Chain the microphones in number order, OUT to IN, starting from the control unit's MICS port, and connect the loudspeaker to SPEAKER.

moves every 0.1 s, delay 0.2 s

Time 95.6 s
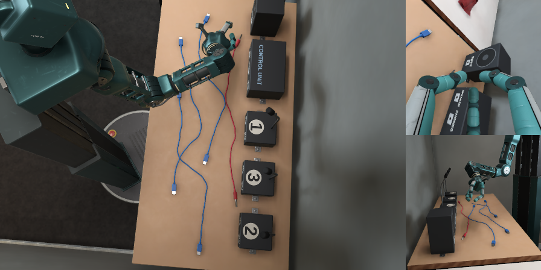C578 R519820415539553575589457483025t500478652i518510652m482510652e451792345

R500523500e500521500
R500527500e499523500
R500526500e500523500
R500524500e500523500
R500521500e500523500
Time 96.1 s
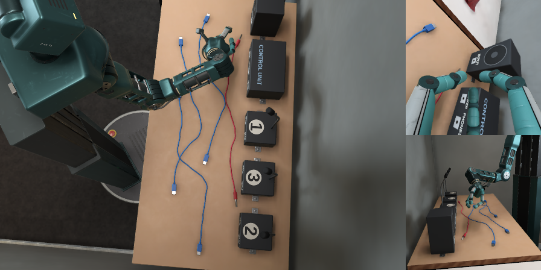C578 R519832415539553575589457483025t500478652i518510652m482510652e451800345

R500522500e500523500
R500523500e500522500
R500523500e500522500
R500522500e500522500
R500521500e500522500
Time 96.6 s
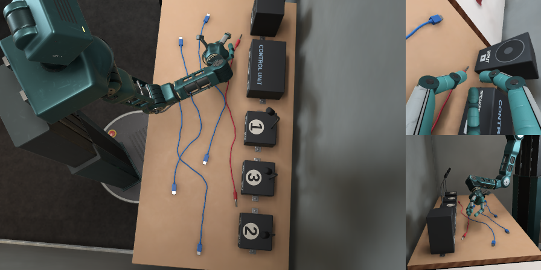C578 R519844415539553575589457483025t500478652i518510652m482510652e451812345

R500518500e500522500
R500513500e501520500
R500506500e501512500
hold
hold
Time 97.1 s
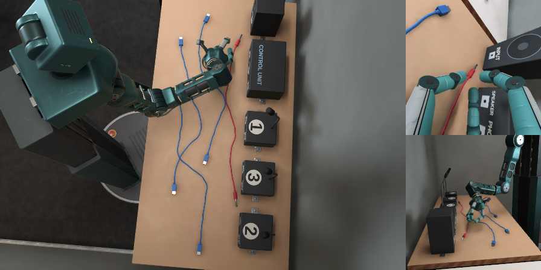C578 R519853415539553575589458483025t500478652i518510652m482510652e451824345

hold
hold
R506506505
R513511510
R518515515
R521517517
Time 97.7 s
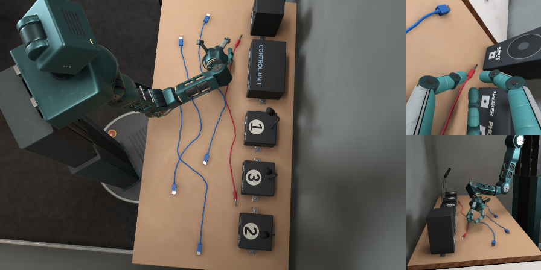C578 R520853415539553575589458483025t500478652i518510652m482510652e452824345

R521518517
R520519516
R515518513
R510516509
R505513505
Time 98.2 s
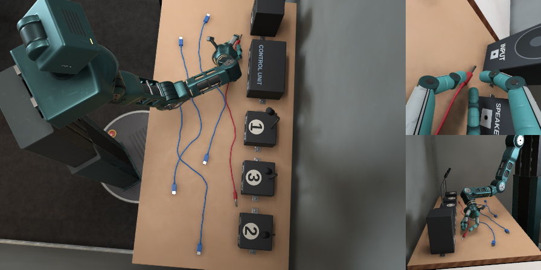C578 R530862423539553575589458483025t500478652i518510652m482510652e462819351

R502509502
R500505500
Rt500499501
Rm499501500
Rt500501501i498499500m502499500
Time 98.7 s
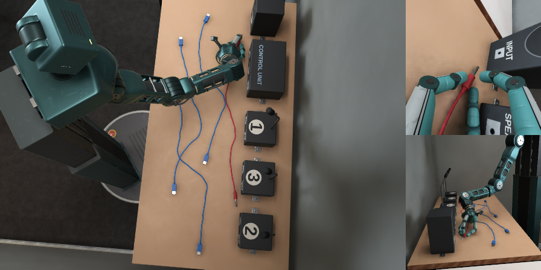C578 R533867426540552575589457483024t500480652i518510652m482510652e467816354

Rt500504500i496498500m503498500
hold
Rt500504501i496498500m503498501
Rt500498501i496498500m500500501
Ri496498500m498501500
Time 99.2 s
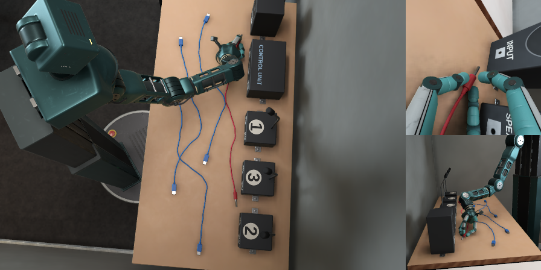C578 R533867426540553575589457483017t500484652i515509652m485508652e467816354

Ri496497500m498501500
R499503500i496497500
Ri496497500
Ri495497500
Ri495497500
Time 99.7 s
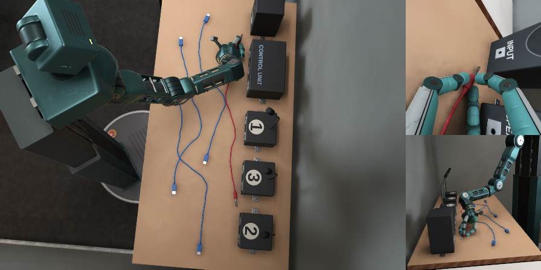C578 R533867426540553575589457483012t500484652i510506653m486508652e467816354

Rt500502499i497498497m503498499
Rt500505498i495497495m506496497
hold
Ri496497498
hold
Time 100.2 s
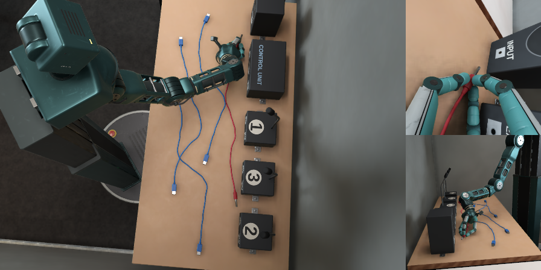C578 R533867426540553575589457483008t500485651i505503651m486508651e467816354

hold
R497493500500502501500
R494484500500504501500
R488479503500509500500i498499499m504497498
R481480505500514499500t500503499i500500499m503498499
R473483508500518499500i499499499m504497498
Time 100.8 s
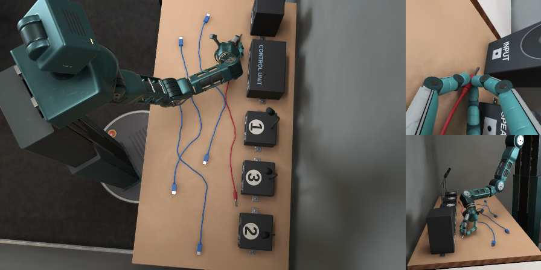C578 R531863426542553573588458480007t500485652i504503651m487508651e464818353

R470487510501519499500m504497498
R469491513501520499500i499499500m504497498
R469493515501520499500
R471494518501520499500
R473496521501520500500
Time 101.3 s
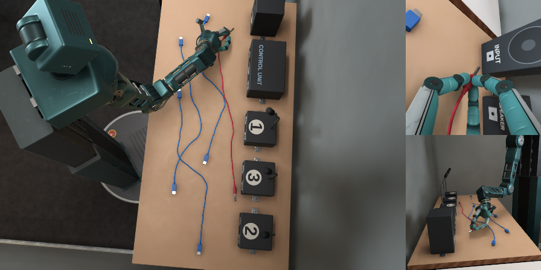C578 R518856431564552556576456452008t500485652i505503652m486508652e445825350

R477498525501520500500
R482499529501520500500
R490501532500520499500
R499502532500520499500
R512504526501521500500
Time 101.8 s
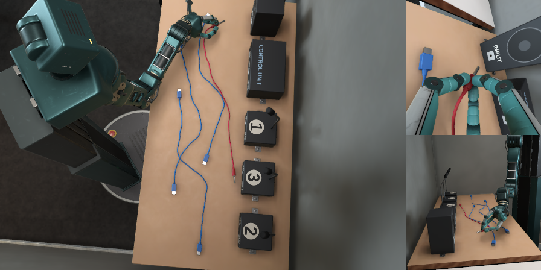C578 R507855443581551530555456428008t500485652i505503652m486508652e437826354

R523505519501521500500t500504498m504496498
R528507512501519500500i498499499m505496497
R526507508500517500500t500505498m506495497
R521509504500514500500m506495497
R514509502501510500500m506495497
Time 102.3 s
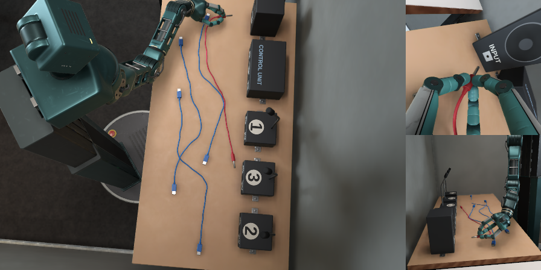C578 R516857453587550501526456414007t500485652i505503652m487508652e443817375

R507507499m505495497
Rt500504498m504496497
R500500499500500500500t500503499i499500500m503496498
Rm503496498
Rm504496498
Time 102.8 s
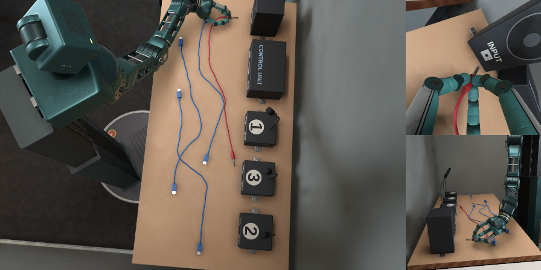C578 R521860453586550491515457411007t500485652i505503652m487508651e448810384

R501501500m504496498
R509500500500501500500m504496498
R517499499t500504498m504496498
R523498498500502500500m504496498
R523499498m504496498
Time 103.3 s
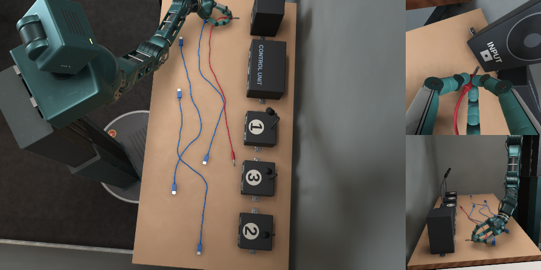C578 R523860453586549490514457411007t500485652i505503652m487508652e448810385

R522499499m504496497
R518500499m504496497
R513501498m504496497
R508503497m504496498
R505503497m504496498
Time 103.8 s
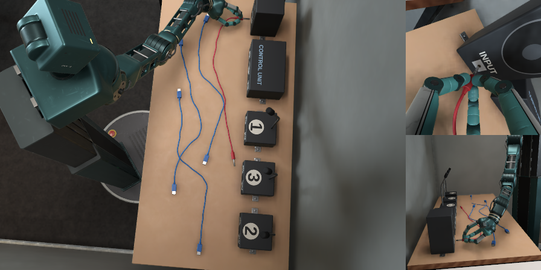C578 R534860452586550488513457411007t500485652i505503652m487508651e455804388

R504503497m504496498
R503502499m504496498
R504500500m504496497
R506499500i499500499m504496497
R506500499m504496497
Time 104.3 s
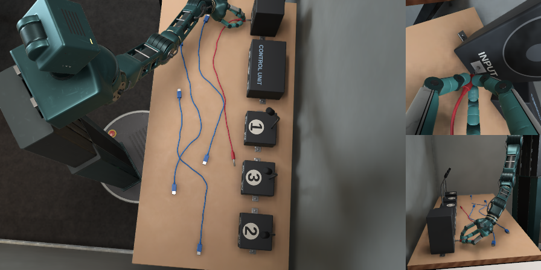C578 R536861451586549489513457411007t500485652i505503652m486508652e457803388

R504500499m504496498
Rm504496498
Rm505495497
Rt500504498i498499499m506495497
R502500500t500506497i496498498m508493496
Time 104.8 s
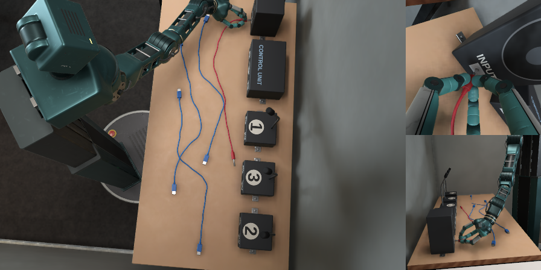C578 R538861451586550489513457411007t500485652i505503651m486508651e459802389

R503500500t500510495i491495495m512491493
R506499500t500511495i490495494m513490492
R508499499m513490492
R510500498m513490492
R507501499m513490492
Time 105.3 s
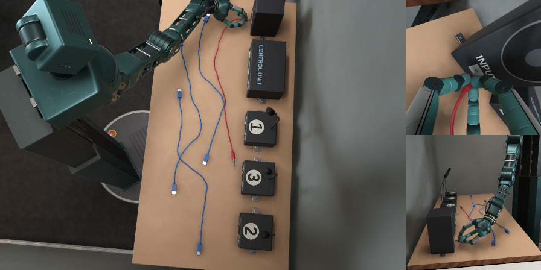C578 R539861451586549489513457411005t500486651i504502651m487507651e459801390

Ri492496495m513490491
Rt500511495m512490492
Rm512490492
Rt500508496i495497497m509493494
R502500499t500503499i498499499m503497498
R501500499t500499500i501500500m499500500
R501499499t500499500i501501500
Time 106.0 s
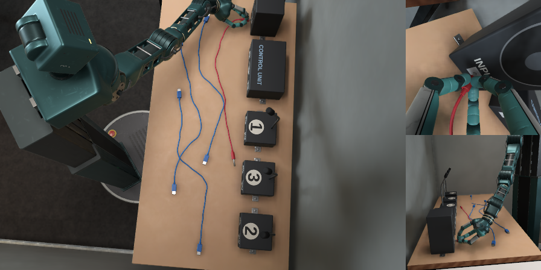C578 R540861451586550489513457411004t500486651i503502650m488507651e461799390

R500499499t500498500i502501500m499501500
R495500500500501502500t500498500i503502500m498501500
R489501501500501504500
R488503501m499500500
R491505500i503502501m501499500
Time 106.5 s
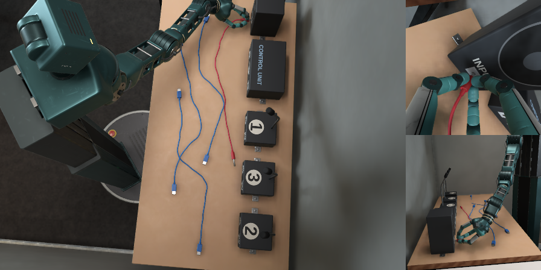C578 R540860451586550488513457411009t500483652i505503650m486508651e460800390

R495505500i508505501m501500500
Ri508505501m500500501
R500501500500500501500i507504501
Rt500501501i499500501m500500501
R500499500t500503501m503498501
